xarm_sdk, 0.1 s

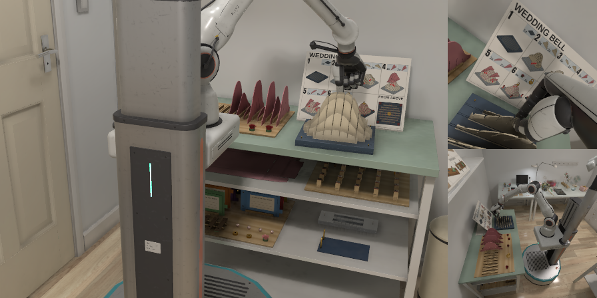R 626 -377 893, -7 -3 -100, 99 -10 -7, 0, tips 22 55 177, 24 72 178, 9 64 89, -15 61 79, -31 59 72. Base. Camera -1278 -541 1372, 89 29 -35, 32 -95 2
arm.set_servo_cartesian([626.4, -376.9, 892.5, -176.0, 2.4, 84.3])
arm.set_gripper_position(0)
arm.move_thumb(21.6, 54.5, 176.8)
arm.move_index(23.7, 72.1, 178.0)
arm.move_middle(8.9, 63.9, 89.2)
arm.move_ring(-14.7, 60.6, 79.5)
arm.move_little(-31.3, 59.3, 71.9)
base.move(0.0, 0.0, 0.0)

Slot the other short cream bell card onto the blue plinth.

arm.set_servo_cartesian([626.1, -377.9, 891.0, -175.9, 1.3, 84.3])
arm.move_thumb(24.6, 70.2, 171.8)
arm.move_index(24.8, 64.9, 175.7)
arm.move_middle(8.9, 63.3, 89.5)
arm.move_ring(-14.7, 60.7, 79.2)
arm.move_little(-30.5, 58.9, 72.2)
base.move(0.0, 0.1, 0.0)
